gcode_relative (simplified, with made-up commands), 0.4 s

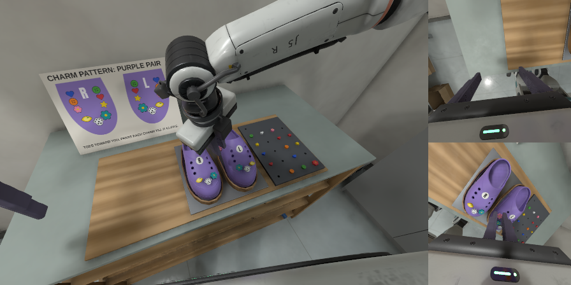R 418 -56 995, 25 -20 -95, 66 -68 32, 14. L 271 368 1022, 0 0 -100, 22 -98 0, 110. Base. Head -7 49. Camera 147 -10 1334, 65 -8 -76, -12 -99 0

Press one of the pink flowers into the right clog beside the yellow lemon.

T1 G91 G1 X-36.9 Y72.5 Z-18.0 A-2.9 B-4.0 C0.9 S12.3
